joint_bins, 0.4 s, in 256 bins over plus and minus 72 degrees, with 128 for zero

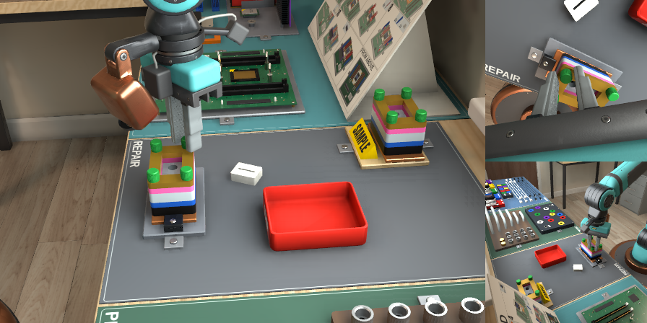R joints -34 -2 115 0 66 151, 517 307 83, 0 0 -100, 89 -46 0, 22. Camera 851 -328 506, -31 78 -55, 94 35 -3

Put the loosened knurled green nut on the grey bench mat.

128 128 128 128 128 123 51
